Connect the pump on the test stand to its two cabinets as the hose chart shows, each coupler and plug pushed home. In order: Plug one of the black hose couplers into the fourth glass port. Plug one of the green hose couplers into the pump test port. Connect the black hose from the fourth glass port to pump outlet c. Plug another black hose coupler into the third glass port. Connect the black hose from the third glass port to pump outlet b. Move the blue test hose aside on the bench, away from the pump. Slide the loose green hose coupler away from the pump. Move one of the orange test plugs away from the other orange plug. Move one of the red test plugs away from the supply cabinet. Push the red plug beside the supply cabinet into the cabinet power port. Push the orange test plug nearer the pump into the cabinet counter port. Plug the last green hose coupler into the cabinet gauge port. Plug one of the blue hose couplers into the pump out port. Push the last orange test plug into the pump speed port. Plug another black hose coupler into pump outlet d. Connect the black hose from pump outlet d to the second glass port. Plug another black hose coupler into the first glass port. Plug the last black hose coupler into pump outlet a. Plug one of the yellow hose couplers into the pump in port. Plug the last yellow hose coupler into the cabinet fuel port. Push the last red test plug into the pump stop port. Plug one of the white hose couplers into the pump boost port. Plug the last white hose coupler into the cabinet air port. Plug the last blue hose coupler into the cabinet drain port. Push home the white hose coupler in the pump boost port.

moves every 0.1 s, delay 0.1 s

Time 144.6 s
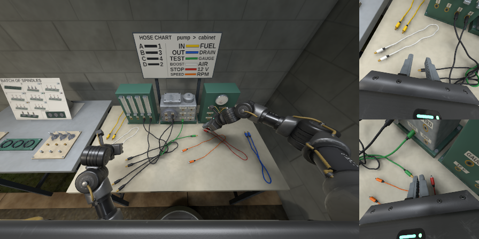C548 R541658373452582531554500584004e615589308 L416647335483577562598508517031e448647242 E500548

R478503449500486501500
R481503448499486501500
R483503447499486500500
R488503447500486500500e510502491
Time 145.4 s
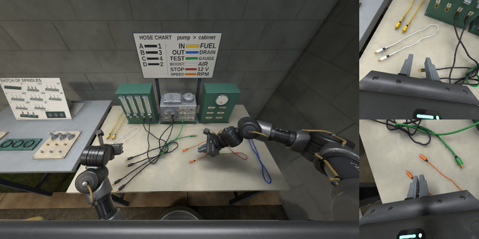C548 R529660331444582511518499598004e624593300 L416647335483577562598508517031e448647242 E500548

R496503446499487500500
R495506451500488500500
R496509461500490500500
R498515474500493500500
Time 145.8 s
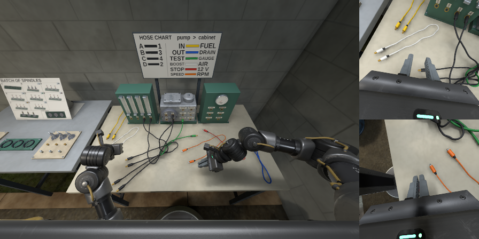C548 R527662310443582501501499600004e626596295 L416647335483577562598508517031e448647242 E500548

R500519487
R500522496e499509494
R500523499
R500523500500500500500
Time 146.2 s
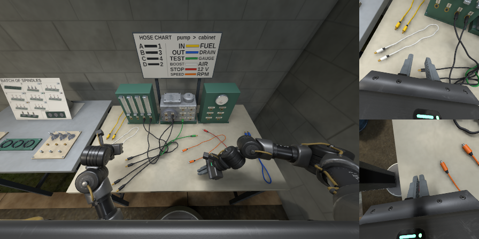C548 R527669305443582498497500600004e626600292 L416647335483577562598508517031e448647242 E500548

R500522500
R500517500
R500511500500500500500
R500505500
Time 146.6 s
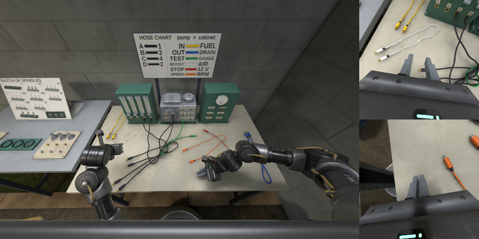C548 R527677305443582498496500600004e624604290 L416647335483577562598508517031e448647242 E500548

R500502500500500500518
R500500500
hold
hold
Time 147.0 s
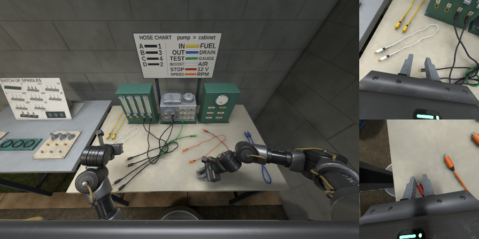C548 R527678305443582498496500600022e624605290 L416647335483577562598508517031e448647242 E500548

R500498500
R500491500
R500483500
R500476500
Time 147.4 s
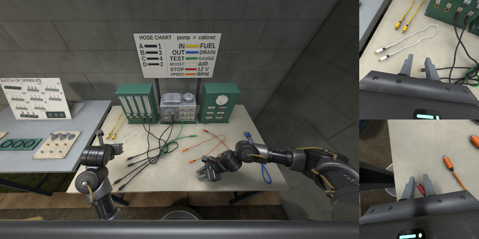C548 R527676305443582498496500600022e624604290 L416647335483577562598508517031e448647242 E500548

R500475500
R500484500
R500494500
hold
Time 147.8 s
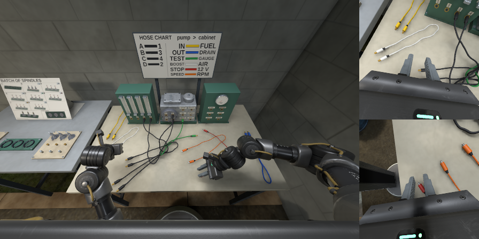C548 R527668305443582498496500600022e626600292 L416647335483577562598508517031e448647242 E500548

hold
hold
R501500505500501500500
R503499512500503500500
R507499525500506500500
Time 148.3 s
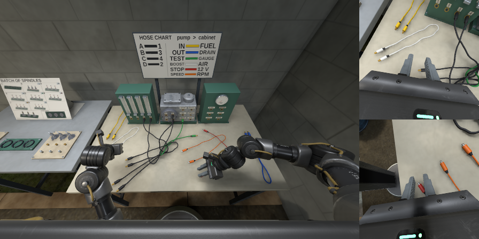C548 R527668306443582498497500600022e626600292 L416647335483577562598508517031e448647242 E500548

R511499535500508500503
R514500545500510500500
R516500551500511500505e501490506
R517499554500512500500e499490508
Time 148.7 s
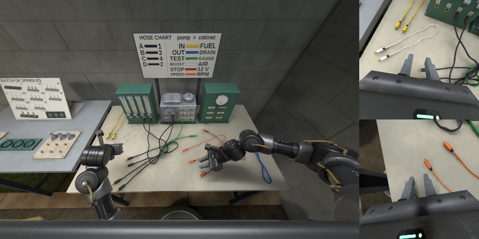C548 R531668318443582504507500600025e627598293 L416647335483577562598508517031e448647242 E500548

R517499555500513500500e497491509
R516499554500513500500
R517499554501512500503
R517499554501512500500
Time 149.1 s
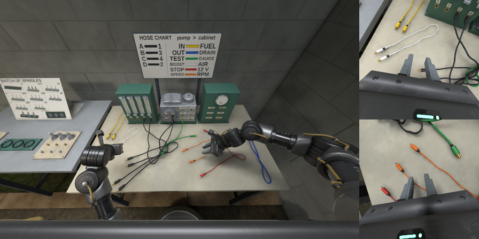C548 R538668340444582513524501597027e625595297 L416648335483577562598508517031e448647242 E500548

R517499554500513500500
R517499554500513500500
R517499553501512499500
R516499549501511499500
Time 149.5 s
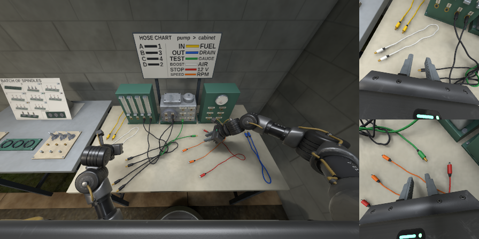C548 R545668362447582522540501592030e621594302 L416648335483577562598508517031e448647242 E500548

R513499541500510500503
R509499529500507500500
R506499518500505499500
R503499509
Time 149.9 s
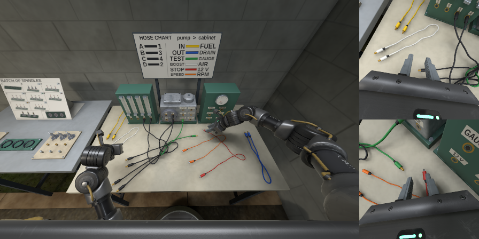C548 R551667379450582529552501586033e615592307 L416648335483577562598508517031e448647242 E500548

R501499504501501500500
hold
hold
hold
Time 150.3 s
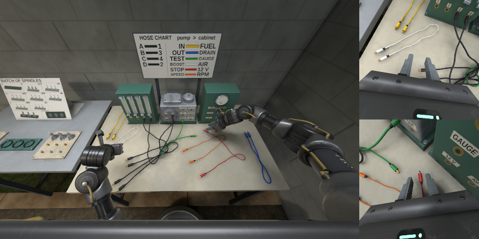C548 R551667381451582531553500584033e613592308 L416648335483577562598508517031e448647242 E500548

R499505501500501500500
R498510502
R497516503500501500500
R497520504500502500500
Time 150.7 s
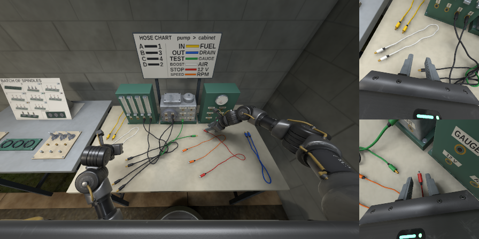C548 R551670382452582531554500584033e612593308 L416648335483577562598508517031e448647242 E500548

R498521503
R499517502e492505502
R500511501
R500507500
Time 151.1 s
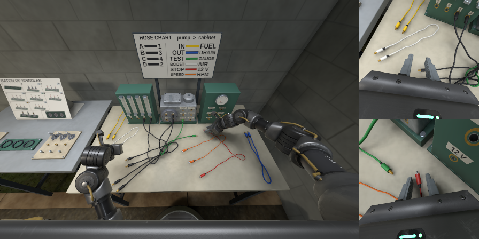C548 R550677383452582532556500583033e608596309 L416648335483577562598508517031e448647242 E500548

hold
hold
R500500500
R500500500500500500467
hold
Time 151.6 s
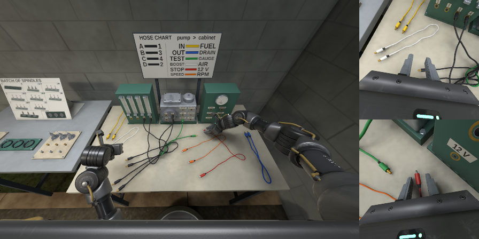C548 R550679383452582532556500583033e608597309 L416648335483577562598508517031e448647242 E500548

hold
hold
hold
hold
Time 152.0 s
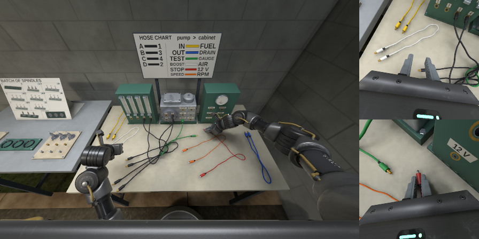C548 R550679383452582532556500583012e607597309 L416648335483577562598508517031e448647242 E500548

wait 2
R501495499
R502489499
R503482498
R504479497
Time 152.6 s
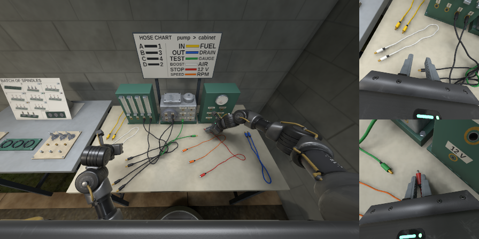C548 R551676383452582532556500583012e609596309 L416648335483577562598508517031e448647242 E500548

R504480498
R502485498
R501492499500502500500
R500497501500505500500
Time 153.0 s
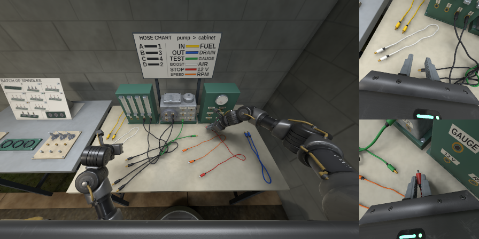C548 R552669382452582532556500583011e613593308 L416648335483577562598508517031e448647242 E500548

R500499502500509500500
R500499503500512500500
R501500503500516500500
R502500504500519500500
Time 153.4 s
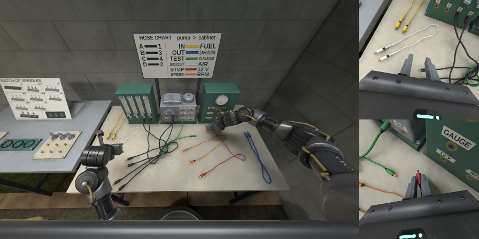C548 R552668383457582538567500575011e614594306 L416648335483577562598508517031e448647242 E500548

R502499504500520500500
R502499504500520500500
R501499504500520500500
R501500503500520500500e495505500
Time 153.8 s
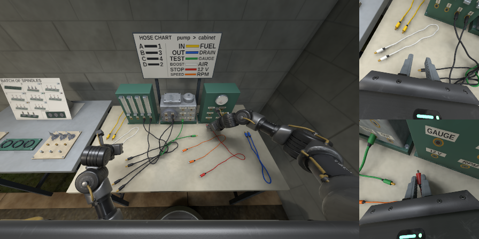C548 R553668384469582548584500554011e614597304 L416648335483577562598508517031e448647242 E500548

R501499503500520500500
R502499503500520500500
R502500503500520500500
R502500503500519499500
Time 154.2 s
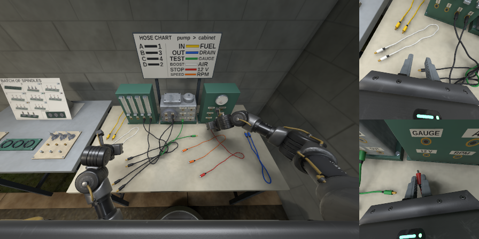C548 R554668386484582555596501528011e612600305 L416648335483577562598508517031e448647242 E500548

R501499502500518499500
R502499502500516500500
R501500501500511500500
R501500501500507500500
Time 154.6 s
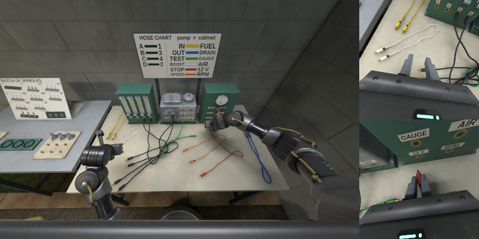C548 R554668387497582557600500505011e607603305 L416648335483577562598508517031e448647242 E500548

hold
hold
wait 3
R501500503
R502499507
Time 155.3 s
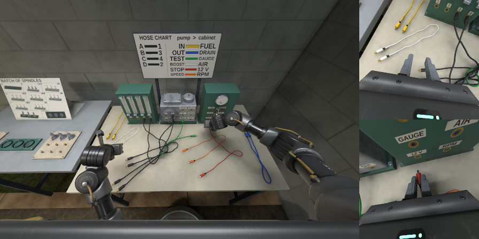C548 R554668387499582557600500501011e605603306 L416648335483577562598508517031e448647242 E500548

R503499512
R503499515500501500500
R503499515
R503499514
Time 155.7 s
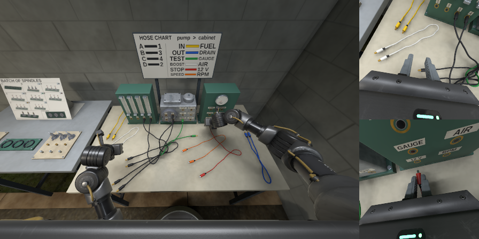C548 R556668391500582557600500500011e603602308 L416648335483577562598508517031e448647242 E500548

R502500512e495494507
R501500510
R500499508
R501499506
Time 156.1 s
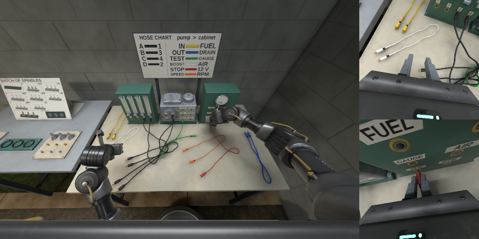C548 R556668396500582557600500500011e601600310 L416647335483577562598508517031e448647242 E500548

hold
hold
hold
R501500505502500500500
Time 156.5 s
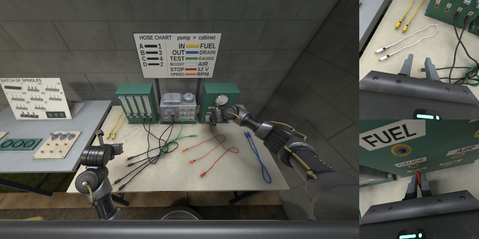C548 R556668397500583556600500500011e600600311 L416647335483577562598508517031e448647242 E500548

R501500507503500500500
R501500510504501500500
R501499513
R501499513503501500500
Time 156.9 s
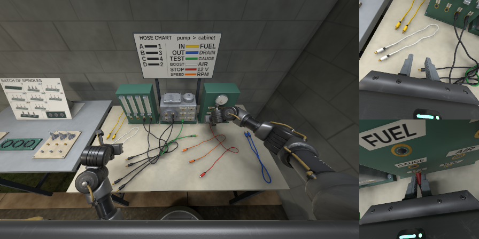C548 R556668398500581558600500501011e600600312 L416647335483577562598508517031e448647243 E500548

hold
hold
R501499509
hold
hold
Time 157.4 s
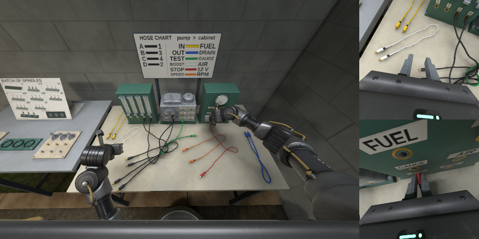C548 R556668399500581558600500501011e599600312 L416647335483577562598508517031e448647243 E500548

R501499505501501500500
R501499502500501500500
R501499500499500500500
R500499498
R500499498
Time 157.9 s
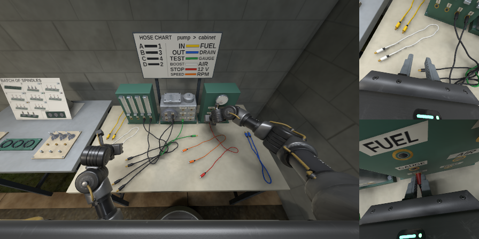C548 R556668398500582557600500500011e600600311 L416647335483577562598508517031e448647242 E500548

hold
R500499498
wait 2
R500499499500500500514
R500498498
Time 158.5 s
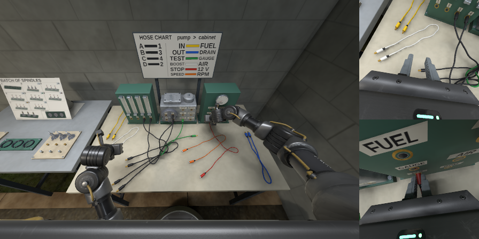C548 R556668398500582557600500501011e600600311 L416647335483577562598508517031e448647242 E500548

R500492494
R500485489
R501475482
R501469476e517493496
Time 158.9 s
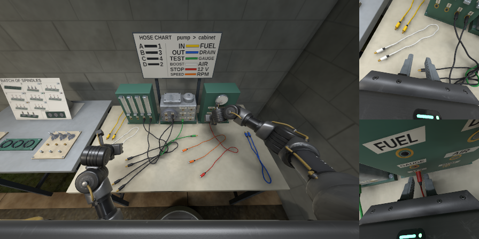C548 R556664396500582557600500501025e602600310 L416647335483577562598508517031e448647242 E500548

R500470478
R500477483
R500488491
hold
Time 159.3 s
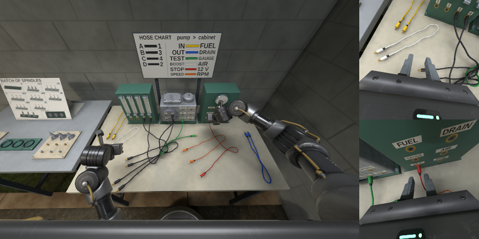C548 R556653388500582558600500501025e607597309 L416647335483577562598508517031e448647242 E500548

hold
hold
hold
R498500498500498500500
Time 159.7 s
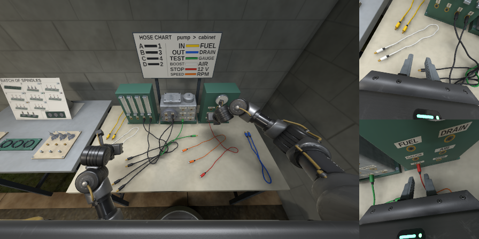C548 R556652387500582557600500501025e607597309 L416647335483577562598508517031e448647242 E500548

R496501497500496500500
R492503494500491500500
R489504491500487500500
R485504489500483500500
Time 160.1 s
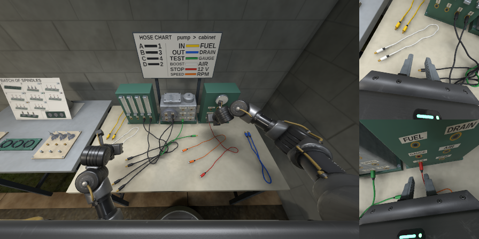C548 R554653385495582557600500509025e609597308 L416647335483577562598508517031e448647242 E500548

R484505487500482500500
R483505486500480500500
R482506486500479501503
R482505486500480501500
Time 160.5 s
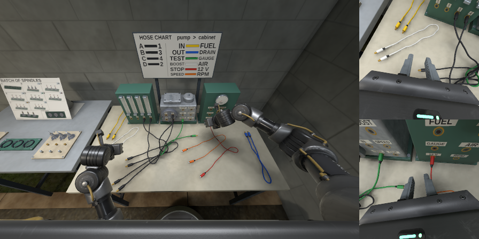C548 R548655380481582554594499534025e612598306 L416647335483577562598508517031e448647242 E500548

R483505486500480500500
R483505486500480500500
R483505485500480500500e503496500
R483505485500480500500
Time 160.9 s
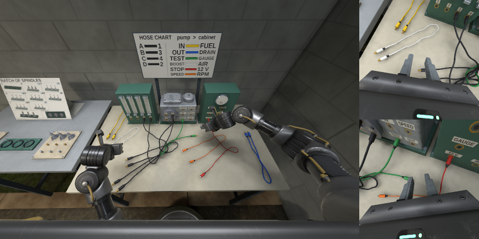C548 R541657375467582546581500559028e613598304 L416647335483577562598508517031e448647242 E500548

R483504485500480500500
R483505485499480501500
R484505485499480500500
R484505485500480500500
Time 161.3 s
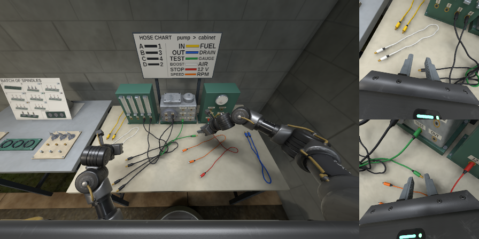C548 R534659368455582535561500579028e613598305 L416647335483577562598508517031e448647242 E500548

R484505485500479500500
R485505484500479500500
R485505484500480500503
R484505484500480500500
